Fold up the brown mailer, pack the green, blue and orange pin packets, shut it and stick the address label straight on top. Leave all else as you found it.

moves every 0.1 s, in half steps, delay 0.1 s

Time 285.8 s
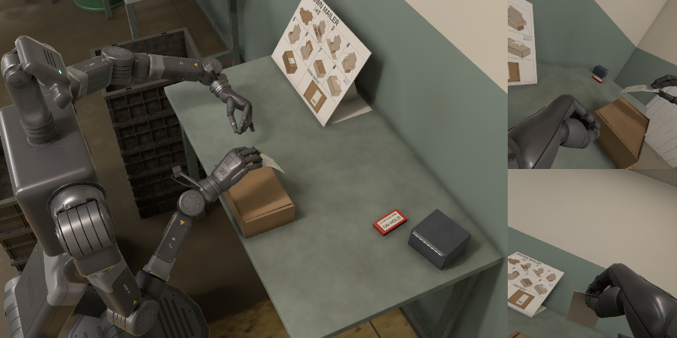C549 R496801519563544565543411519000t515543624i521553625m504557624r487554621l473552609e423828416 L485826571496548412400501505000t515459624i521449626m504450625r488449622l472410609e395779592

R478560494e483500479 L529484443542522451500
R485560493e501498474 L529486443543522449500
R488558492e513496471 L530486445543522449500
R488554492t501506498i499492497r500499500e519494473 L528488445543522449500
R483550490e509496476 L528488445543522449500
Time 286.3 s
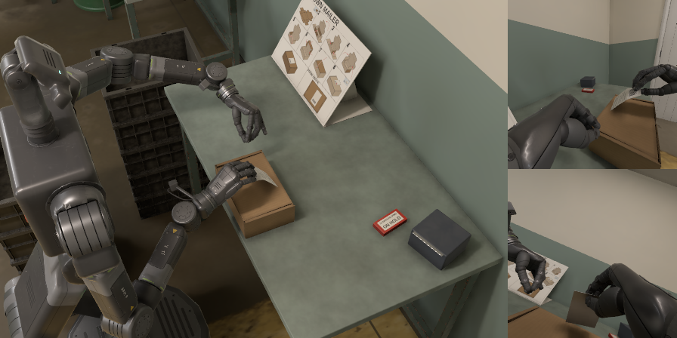C549 R491816518563544564542411519000t515543624i521553625m504557624r487554621l473552609e422828411 L492825559508576436412535531000t515459624i521449626m504450625r488449622l472410609e395779592

R478548490e500496480 L526488444543522449500
R480544491e498498486 L525490446542522451500
R486538491e503498488 L524490447541522455500
R490536493 L516494465525514470500
R492534494
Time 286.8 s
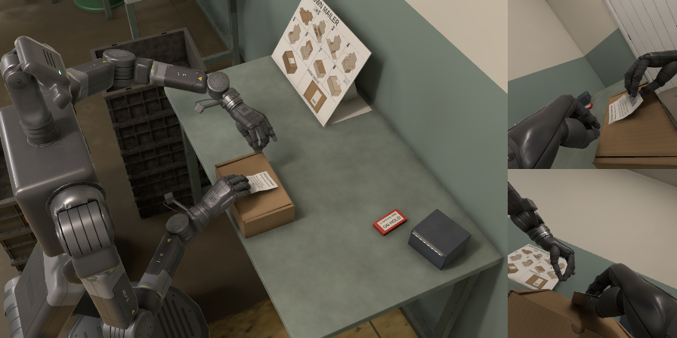C549 R487828516563544565543411519000t515543624i521553625m504557624r487553621l473552609e423827406 L500823546532587462439550562000t515459624i521449626m504450625r488449622l472410609e396780591

R495520497 L500500500501500498500
L498498499
R499500497
R499500497
hold
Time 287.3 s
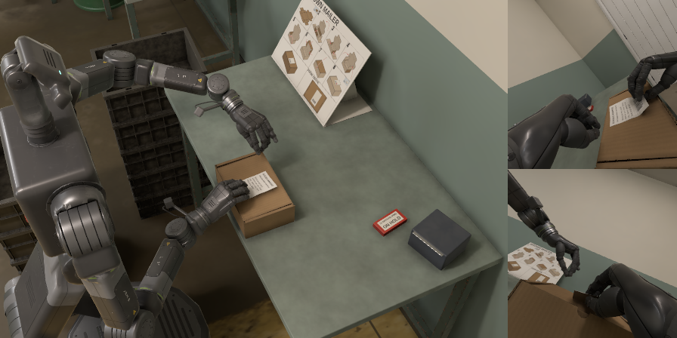C549 R486831516563544565543411519000t515543624i521553625m504556624r487553621l473552609e424827405 L500823546534586463441550563000t515459624i521449626m504450625r488449622l472410609e397780590

hold
Rr501498499
R501500498
hold
hold
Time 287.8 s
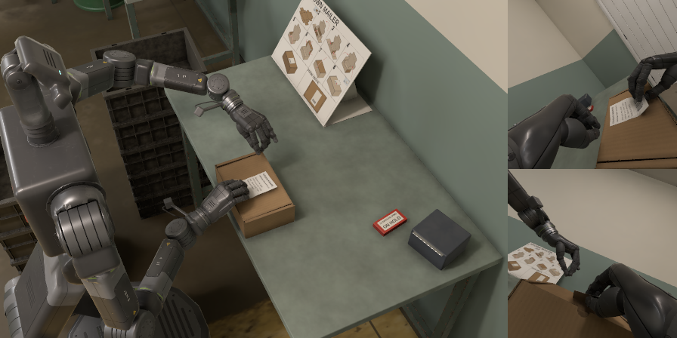C549 R486832516563544565543411519000t515543624i521553625m504556624r488553621l473552609e424827405 L500822546534586463441550563000t515459624i521449626m504450625r488449622l472410609e397780590

hold
R499500497500504500500 L508510455
R498500499500506500500 L515520415
R497500501501506503500 L517526396
R499498502502506501500 L518526409
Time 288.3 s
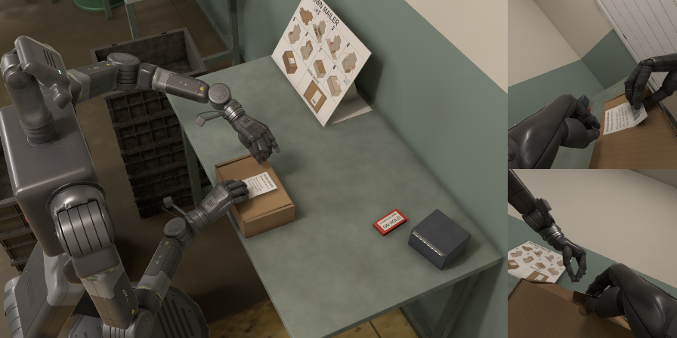C549 R486832516564544563543412518000t515542624i521553625m504556624r488553621l473552609e423827405 L502825535534586463441550563000t515459624i521449626m504450625r488449622l472410609e399782588

L512528435
L509528462
L502526486
L498520495
Rr499500500 L497516497502500501500t501495498i499504498
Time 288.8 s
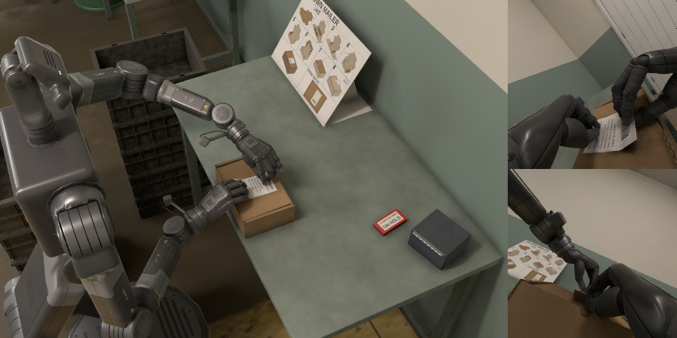C549 R486832516565544562544412516000t515542624i521553625m504555624r488552621l473552609e421827407 L505832524535586463441550563000t515457624i521448626m504450625r488449622l472410609e405785583

Lt501491496i499508497m500503499
Lt502488495i499511496m500505498
Lt502488495
Rt501504499i500494498m500501501 Lt502490495i499510496m501504498
R502498496500498500500
